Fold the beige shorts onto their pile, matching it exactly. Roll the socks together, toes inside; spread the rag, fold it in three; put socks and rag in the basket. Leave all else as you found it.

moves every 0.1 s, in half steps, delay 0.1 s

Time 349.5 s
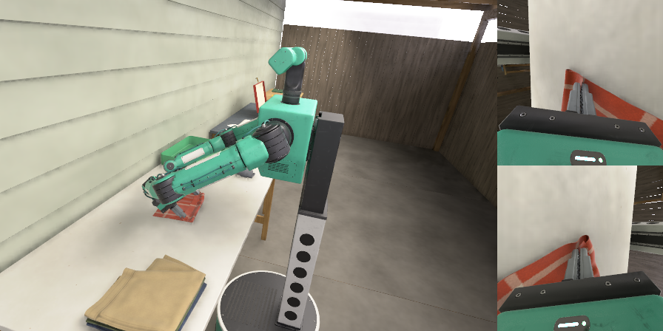C523 R449706608573567490567426490002e487633652 L442706551573567489433574509003e444629484

R504494500500500500510 L504494498500500498510
R506490500500500500521 L506490498500500498521
R508488499e495490506 L510488499
R512496499500500500512e495488508 L510488499500500500533
R512492499 L510488499
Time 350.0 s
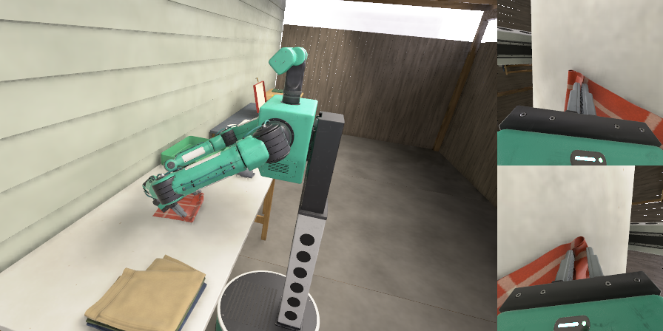C523 R450704608573567490566426490034e487631654 L443704550574567489434574509003e444629482

R512494499 L508488499
R502492500 L500488500
R490490501 L488490501
R480488502 L480490502
R476488502 L478490504
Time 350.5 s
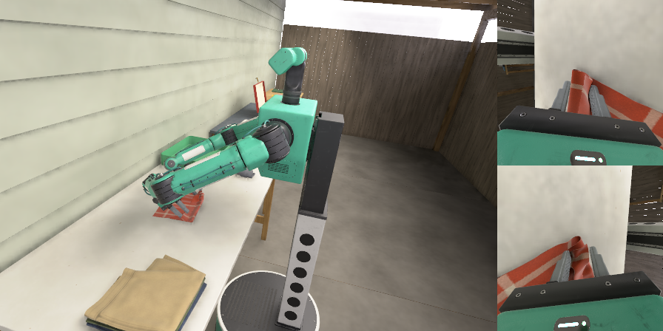C523 R449702608574567490566426490035e486630654 L441702551574567489434574509036e443628482

R476486502 L478486504
R478484504e479480484 L478484504500500502500e492486519
R486486503500500504500e484476497 L486486501500500504500e493484511
R494486500501500510500e491478509 L494488500501500508500
R498486500501500512500e499482516 L498486500501500512500
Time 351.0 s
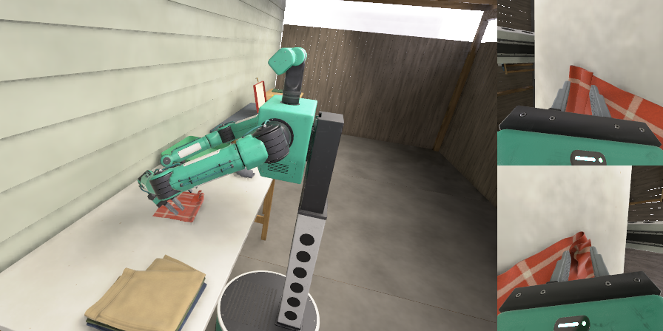C523 R444699609572569490568428490035e483625653 L437699551572569490432573510036e441625483

R496484502503500514500 L496482500501500516500
R494482502503500518500 L494482500503500518500
R494480500502500520500 L494482500503500518500
R494478500502500522500 L494480500504500520500
R496478500502500524500 L494478500504500524500
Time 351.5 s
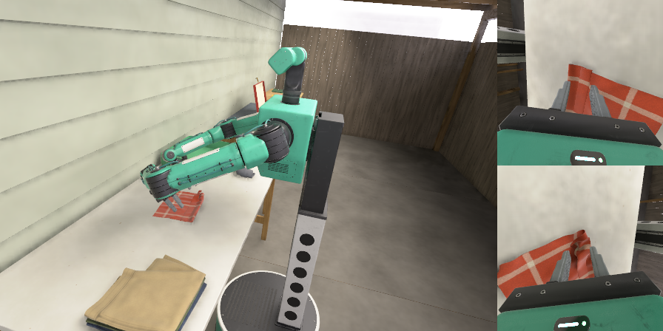C523 R442695609559580492579440489035e485621661 L435694552560579491421561511036e440620477

R496480500504500528500 L494480500504498528500
R496482500505500532500 L494482500505500532500
R498484498505500534500 L494482498505500534500
R498484496503500532500 L496484496505500534500
R500484496503500532500 L498488498505500532500
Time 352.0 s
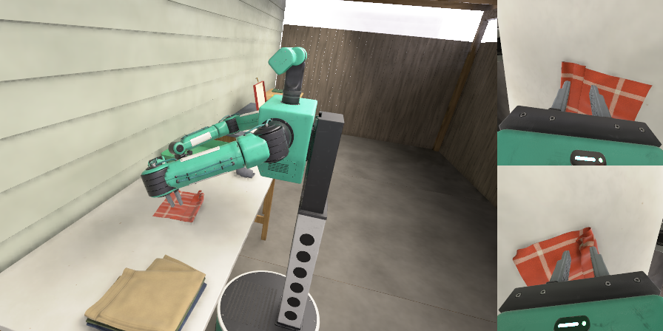C523 R440690609535593495593464487035e490617671 L433690552535593495407536513036e439614469

R500486498505500532500 L498488498504500530500e496478480
R502488498504500530500 L500488498504500530500
R504490498504500528500 L500490496504500528500
R504492498504500524500 L500490496504500524500
R504492498502500520500 L500492496502500520500
